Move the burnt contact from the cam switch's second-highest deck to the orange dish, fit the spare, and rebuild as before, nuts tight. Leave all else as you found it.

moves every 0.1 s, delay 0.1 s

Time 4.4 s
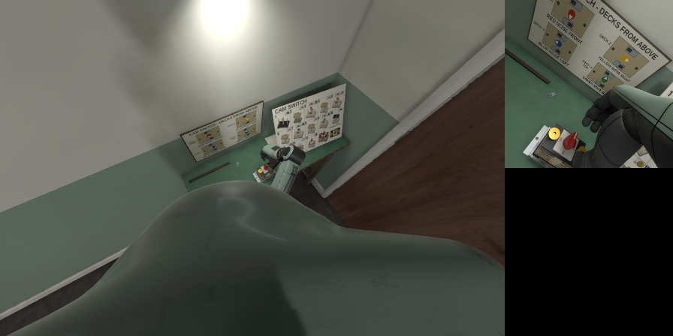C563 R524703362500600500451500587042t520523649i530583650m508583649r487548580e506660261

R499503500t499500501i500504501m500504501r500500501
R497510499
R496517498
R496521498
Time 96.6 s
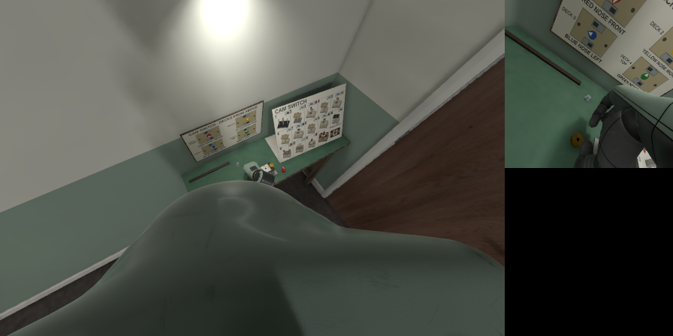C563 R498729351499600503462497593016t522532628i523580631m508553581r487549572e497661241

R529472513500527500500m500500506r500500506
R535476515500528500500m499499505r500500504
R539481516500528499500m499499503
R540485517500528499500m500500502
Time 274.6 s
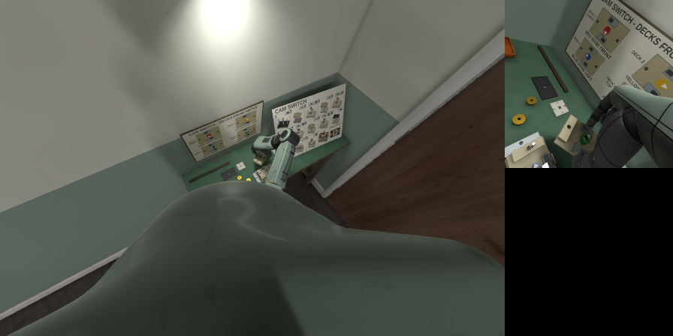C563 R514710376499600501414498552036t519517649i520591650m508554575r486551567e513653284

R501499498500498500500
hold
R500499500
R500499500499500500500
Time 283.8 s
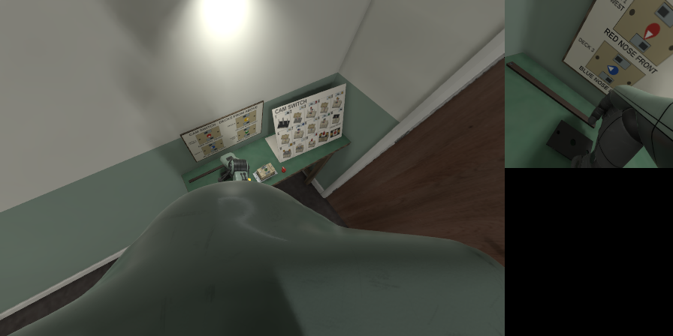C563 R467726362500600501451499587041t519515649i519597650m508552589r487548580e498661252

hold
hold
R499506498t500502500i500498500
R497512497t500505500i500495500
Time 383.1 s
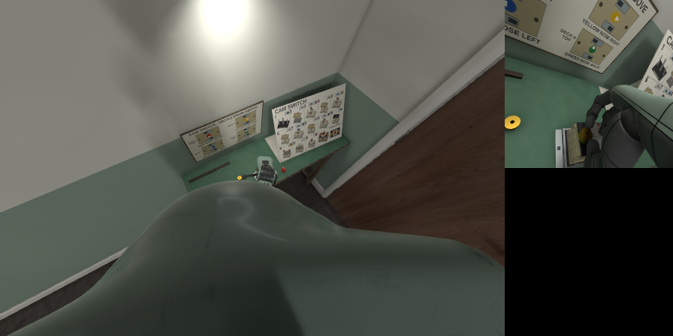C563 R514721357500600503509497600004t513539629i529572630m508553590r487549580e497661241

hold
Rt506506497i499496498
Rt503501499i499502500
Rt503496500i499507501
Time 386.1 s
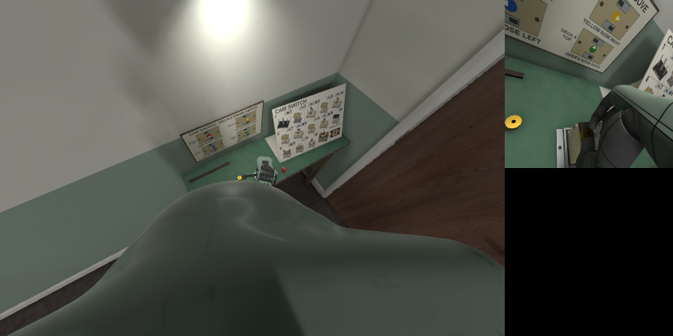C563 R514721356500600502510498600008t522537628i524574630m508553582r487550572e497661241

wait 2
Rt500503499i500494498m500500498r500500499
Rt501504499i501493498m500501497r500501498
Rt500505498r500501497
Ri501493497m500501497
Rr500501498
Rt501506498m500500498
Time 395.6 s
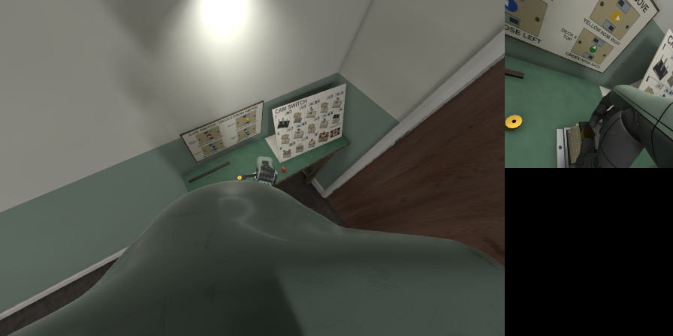C563 R514722356500600502509498600012t522535628i524578630m508554585r487551576e497661240

hold
Rt500498501i500501500m500499503r500499503
Ri499502500m500499504r500498504
hold
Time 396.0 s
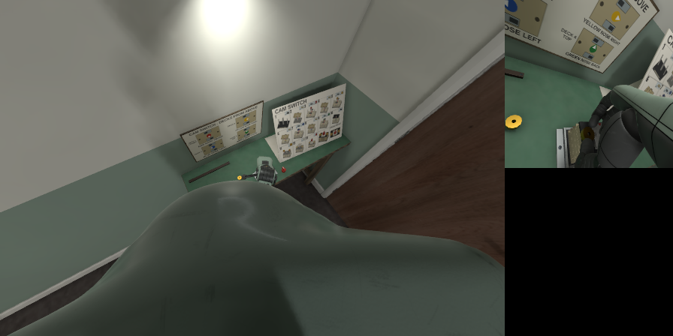C563 R514722356500600502510498600013t522534628i524579630m508553586r487550576e497661240

Rt500497500i499503500
hold
hold
hold
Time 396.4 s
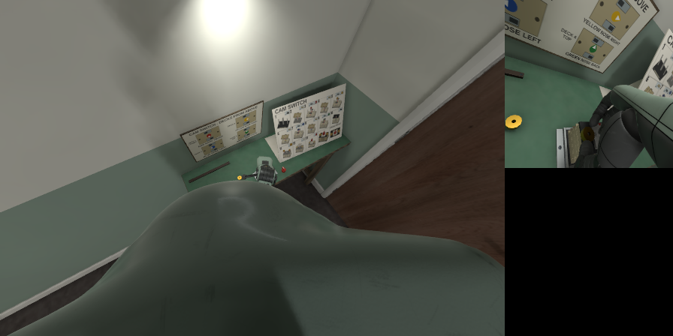C563 R514722356500600502510498600017t522531628i523582630m508553589r487549579e497661241

R500494500
R500488500
R497486500500499500500
R493488499500498500500
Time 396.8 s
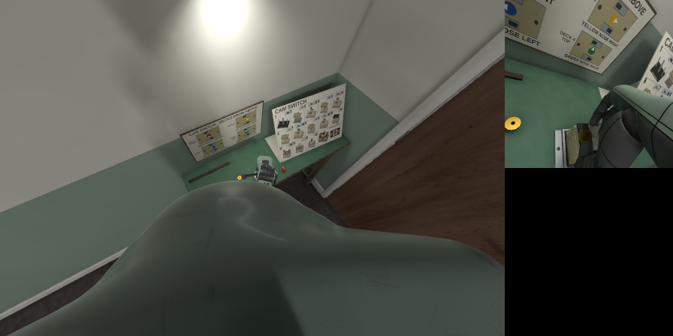C563 R514719356500600503510497600018t522530628i523582630m508553589r487549579e497661240

R484495499500496500500
R474505498500494500500
R465514497500491500500
R461519496500490500500
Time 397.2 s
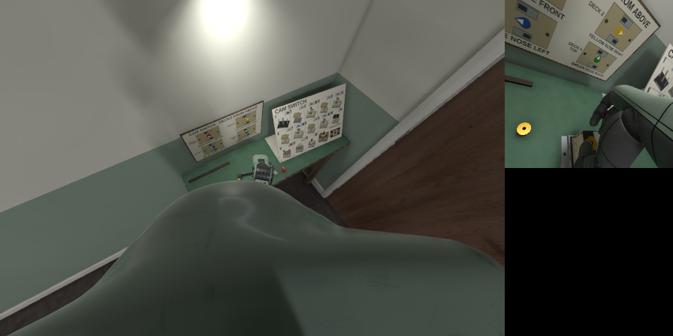C563 R507717356500600503504497600018t522530628i523582630m508553589r487549579e497661239

R462520496500490501500
R466520497500491501500
R474516498501493501500
R482511499501495501500
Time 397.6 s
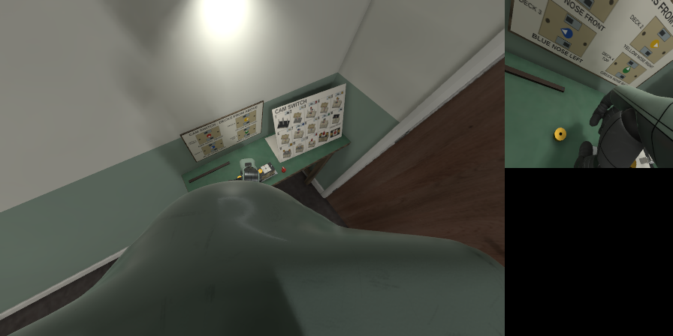C563 R490726355500600502489498599018t522530628i523582630m508553589r487549579e498661238

R491506499500497501500
R497501500
hold
hold
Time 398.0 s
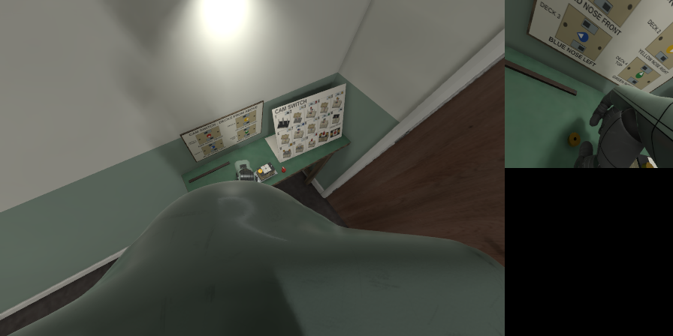C563 R485729354500600503484497599018t522530628i523582630m508553589r487549579e499661238

R500502500500498500500
R499504500500495500500
R498505500500492500500
R498506500500490500500
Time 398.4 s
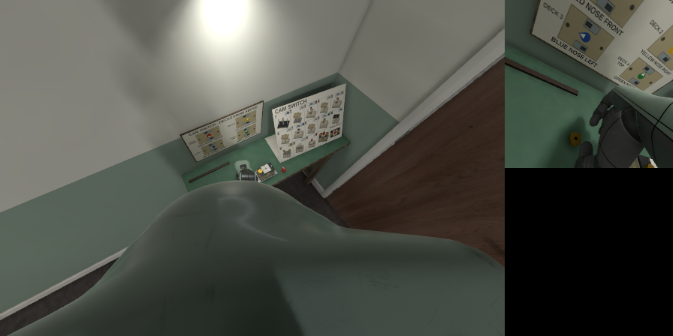C563 R485729354499600503480497598018t522530628i523582630m508553589r487549579e498661239

R498506500500490500500
R498507500500490500500
R498507500500490500500
R499507499500490500500
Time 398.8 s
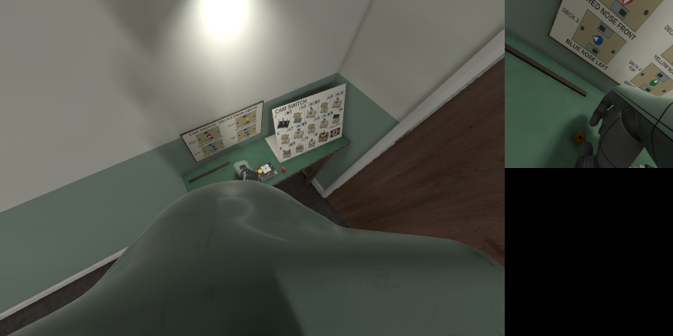C563 R484732354499600503465497594018t522530628i523582630m508553589r487549579e498661241

R499507499500491500500
R498509500500493500500
R499511501500496500500
R500511500
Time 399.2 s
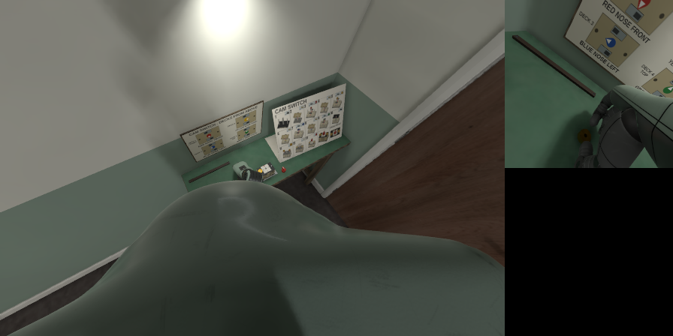C563 R483736354499600503452497588018t522530628i523582630m508553589r487549579e498661244

R500507499
hold
hold
R500500500500499500500t500502500i500498500
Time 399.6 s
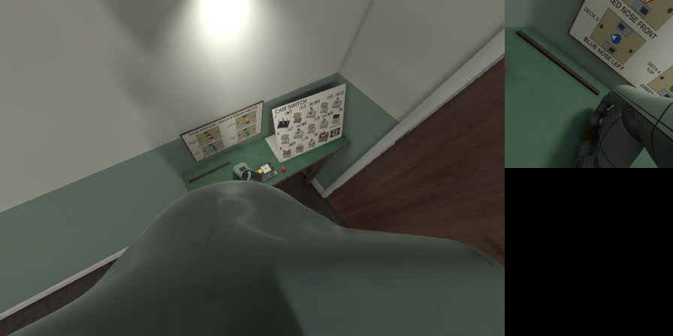C563 R483739354499600503452497587018t522530628i523582630m508553589r487549579e498661245

Rt500505500i501495500
hold
Ri501495500
Ri500495500
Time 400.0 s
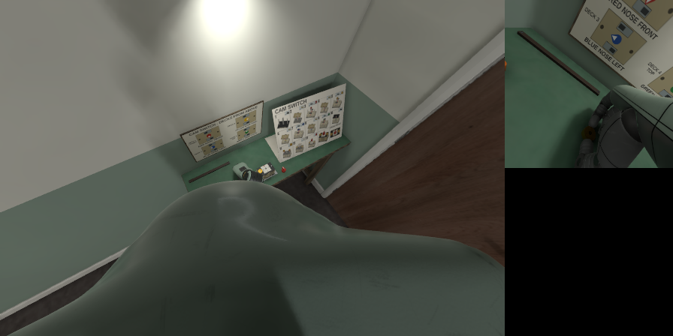C563 R483739354499600503451497587012t522534629i524578630m508553589r487549579e498661245

Rt500501500i500495500
Rt500499500i500499500
Rt500501499i500499499r500500499
Rt501504498i501496497m500500496r500500497
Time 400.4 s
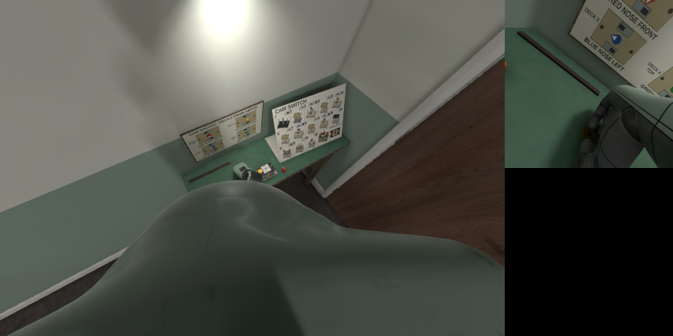C563 R483739354499600503451497587010t522534629i524575631m508553589r487549579e498661245

Rt501506498i501494497r500500496
R500498500i501495498m500500496
R501491500500498500500t500506498i501494498m500500496r500500497
R502483500500495500500m500500496r500500497
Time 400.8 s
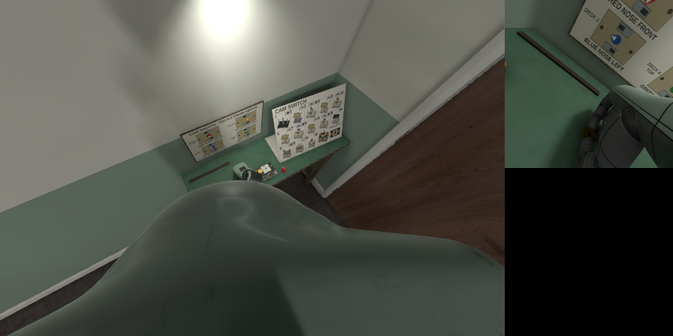C563 R483738354499600502450497587008t523536628i524574630m508553585r487549575e498661245

R507472503500487500500i501493498m500500496r500500497
R515464505500480500500m500500496r500501497
R526464509499476500500
R535469512499473500500m500500497r500501497
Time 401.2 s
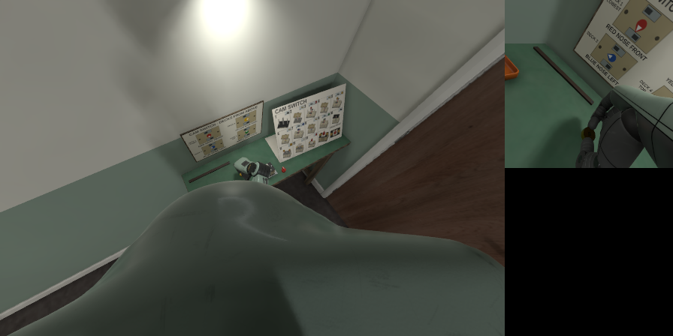C563 R488725355499600503432497573008t522536628i524573631m508553579r487549571e499661249

R542474515499472500500
R546480515499473500500m500501498r500501497
R548486516498473500500
R547490516498474500500
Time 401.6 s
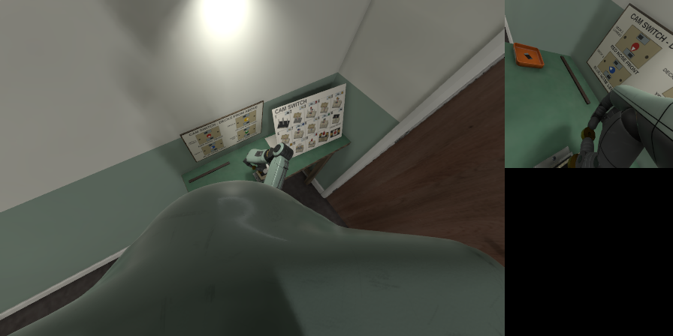C563 R507715361497600502408497539008t522536628i524573631m508553577r487550568e507658269

R544493515499476500500
R540497513499478499500
R531500510499483499500
R521502507500488499500
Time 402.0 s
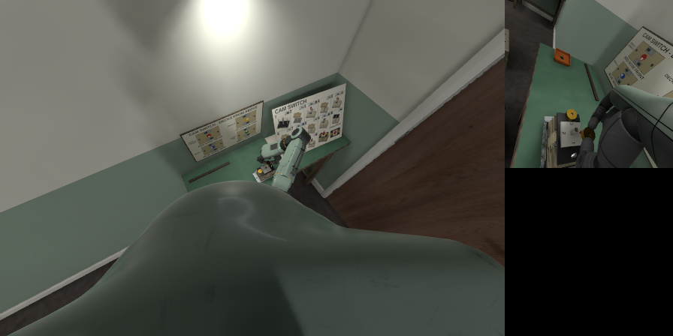C563 R525713367496600501400496505008t522536628i524573631m508554576r487551568e520648291

R512502503500493499500
hold
hold
R499507498
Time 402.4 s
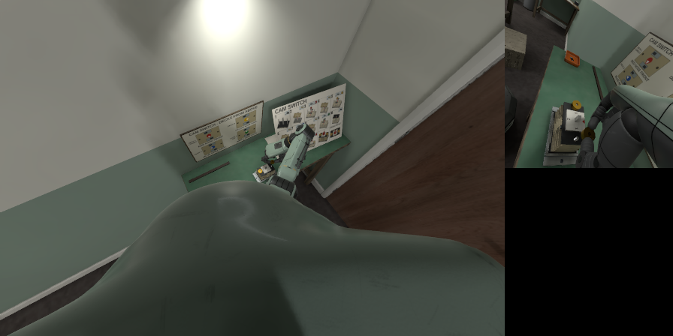C563 R530714368497600500400497496008t522536628i524573631m508554576r487551568e524642298

R500514497
R500514497
R500510499
R500507499
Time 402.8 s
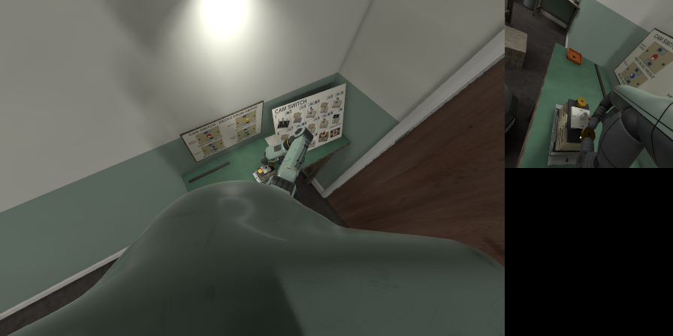C563 R529719367497600500400497496008t522536628i524573631m508554576r487551568e525642298

R500505500
hold
R500502500
hold
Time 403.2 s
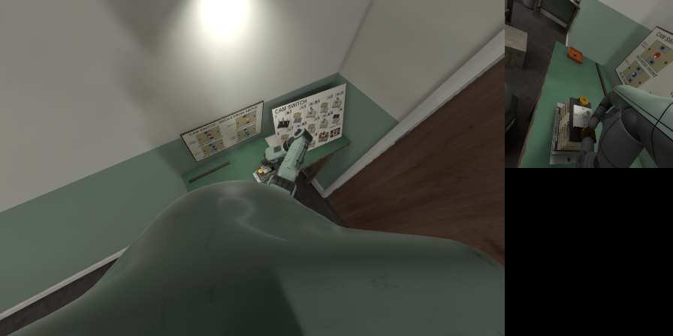C563 R530721367497600500400497496008t522537628i524573631m508554576r487551568e525642299

hold
R500501500500506500500
R501501499500514500500
R501501499500525500500
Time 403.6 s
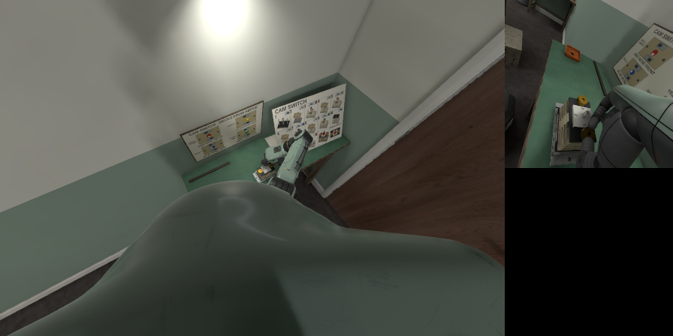C563 R530721367498600500400498503008t522537628i524574631m508554576r487551568e524643297

R501501499500534500500
R501501498500538501500
R501501498501540501500
R501501498501540500500
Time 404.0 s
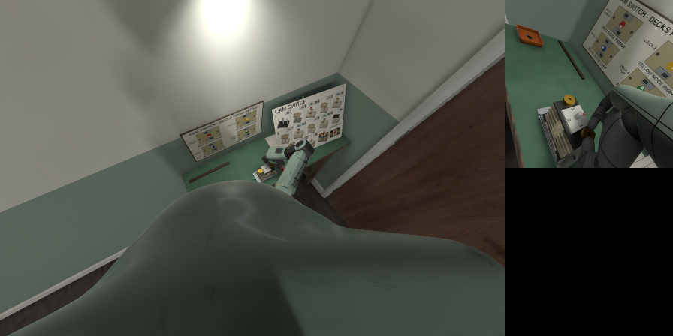C563 R530721367498600501415498552008t522537628i524574631m508554576r487551568e519652283

R501501498500539500500
R500501499501537500500
R500501499501535500500
R500501498501532500500
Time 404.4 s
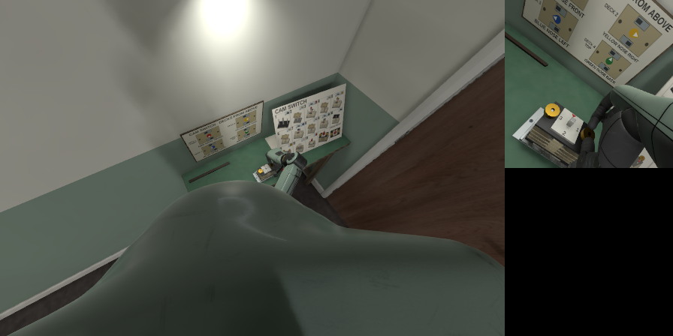C563 R531721366499600502458498591008t521537628i524574631m508554576r487551568e509659266

R500501499501530500500
R500501499501527500500
R499501499501522499500
R499501499500515499500
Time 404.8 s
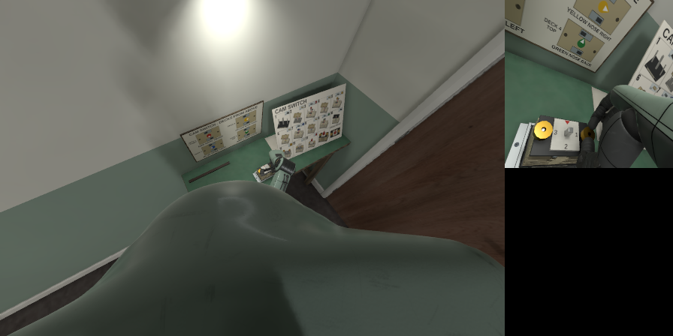C563 R531721366500600503500497600008t522537628i524574631m508554576r487551568e503661256

R499501500500507500500
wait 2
Rt501504498i501496498m500500501r500500501
Rt500499500i500504500m500500503r500499502
Rt499497500i501505500r500499503
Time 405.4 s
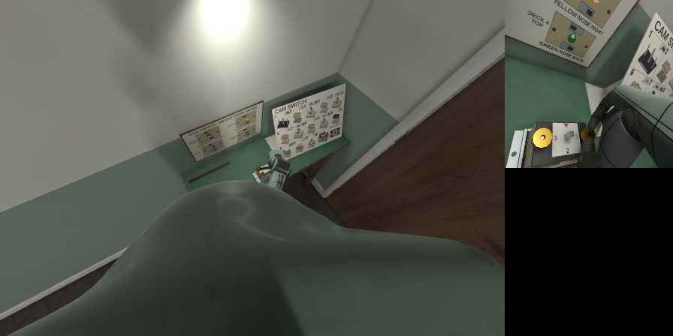C563 R531721366500600503509497600008t521537628i524574631m508554576r487551568e501661254

R500500500t495498500i505503500m500500503r500499503
Rt490500500i510498500m500500503r500500503
Rt487503500i512495500
Rt490505500i508494500m500500502r500500502
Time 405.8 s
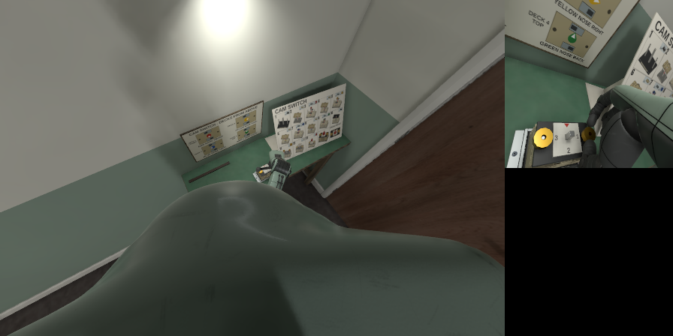C563 R531721366500600503509497600011t516535628i530578631m508554580r487550571e501661253

Rt497506500i502494499
Rt504508499i497492498m500500502
Rt507509498i495491497r500500501
Rt507506499i495493498
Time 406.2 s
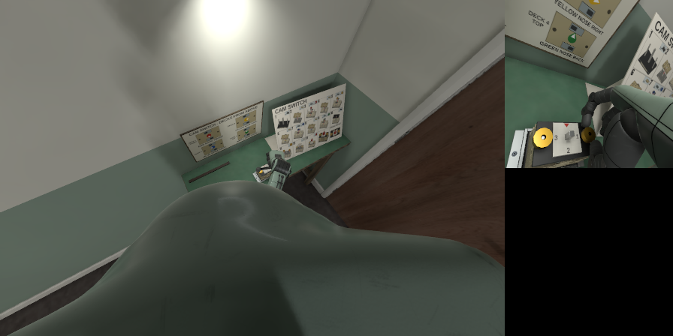C563 R531721366500600503509497600001t508542628i536569631m508554583r487550573e501661253

hold
Rt508505498i495494497
Rt508505497i495494496r500500501
Rt509505497i494495496m500500501
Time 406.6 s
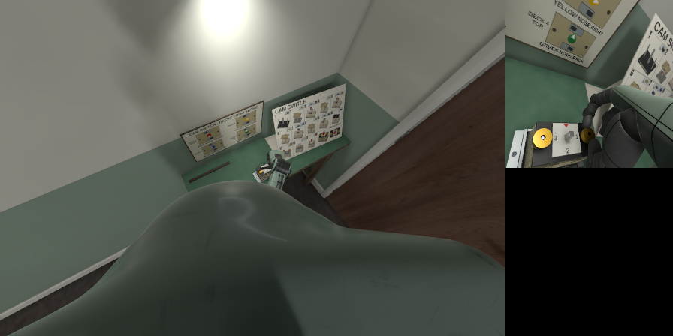C563 R531721366500600503509497600002t510541629i534570632m508554584r487550574e501661254

Rt509506496i494494495
Rt509506496i495494496
Rt508507496i496493496
Rt507507496
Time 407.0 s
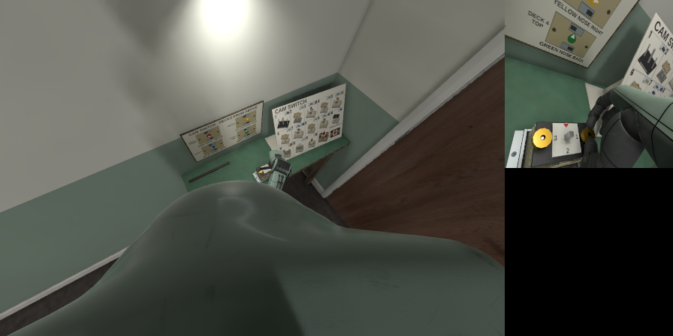C563 R531721366500600503509497600006t517538628i527573632m508554584r487550575e501661254

Rt503499499i499500499
Rt502498499i501503499
Rt501497500i501504500
Rt497498500i503503500
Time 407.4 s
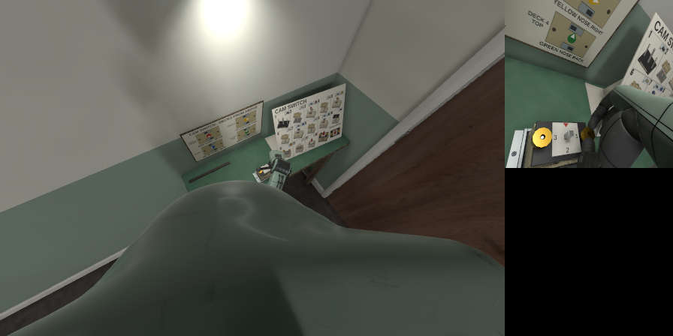C563 R531721366500600503509497600009t521537628i524575631m508554584r487550575e501661254

Rt492500500i508500500
Rt487502500i511496500
Rt488504500i510494500
Rt494505500i505494499
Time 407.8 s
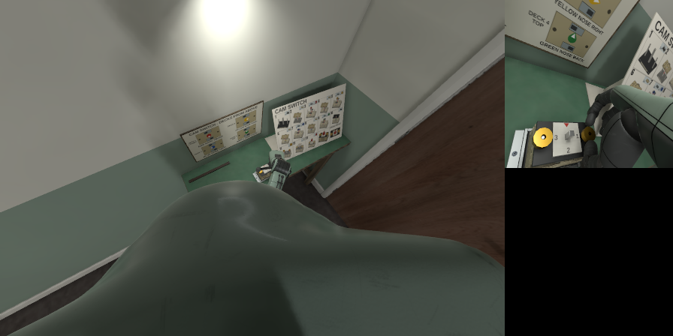C563 R531721366500600503509497600011t513536628i532577631m508554584r487550575e501661253

R500500500t502508499i499493498
Rt506510498i495491497
Rt507507499i494492498
hold
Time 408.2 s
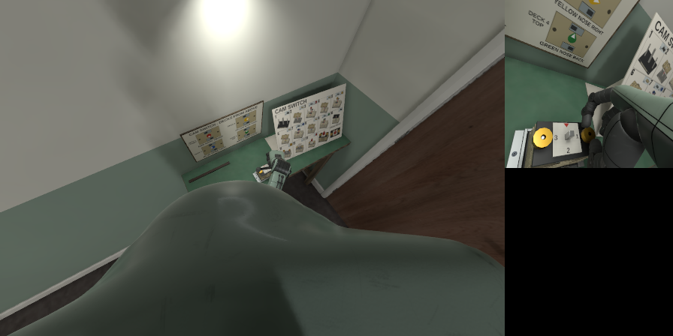C563 R531721366500600503509497600000t509542627i536569630m508554584r487550575e501661253

Rt507505498i495494497
Rt508505497
Rt509505497i495494496
Rt510505497i495494496
